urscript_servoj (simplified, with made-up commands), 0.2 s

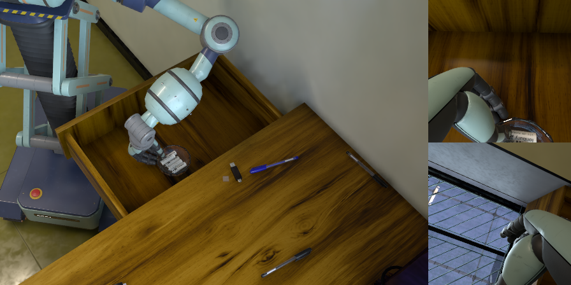R joints 16 35 -8 143 -126 45 -73, 441 -83 1128, 10 98 17, 99 -8 -14, 96, tips 15 -12 123, 21 106 124, 4 106 125, -13 107 122. L joints 22 73 -56 114 70 -76 -60, 291 409 681, -9 56 -82, 23 82 53, 11, tips 15 -32 124, 21 -57 125, 4 -58 125, -13 -52 121. Torso joints 348. Camera 1054 608 1986, -54 -2 -84, -13 99 5
right: servoj([0.2814, 0.6103, -0.1434, 2.5014, -2.1961, 0.7852, -1.2767])
right: rq_move(0)
right: set_thumb([0.015, -0.012, 0.123])
right: set_index([0.021, 0.106, 0.124])
right: set_middle([0.004, 0.106, 0.125])
right: set_ring([-0.013, 0.107, 0.122])
left: servoj([0.3766, 1.2795, -0.9691, 1.9940, 1.2213, -1.3187, -1.0420])
left: rq_move(227)
left: set_thumb([0.015, -0.032, 0.124])
left: set_index([0.021, -0.057, 0.125])
left: set_middle([0.004, -0.058, 0.125])
left: set_ring([-0.013, -0.052, 0.121])
set_torso([0.348])

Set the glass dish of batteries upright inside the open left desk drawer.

right: servoj([0.2802, 0.6110, -0.1423, 2.5020, -2.1954, 0.7846, -1.2769])
left: servoj([0.3836, 1.2969, -0.9612, 2.0163, 1.2362, -1.3292, -1.0359])
left: rq_move(166)
left: set_thumb([0.015, -0.020, 0.124])
left: set_index([0.021, -0.071, 0.125])
left: set_middle([0.004, -0.071, 0.125])
left: set_ring([-0.013, -0.067, 0.122])
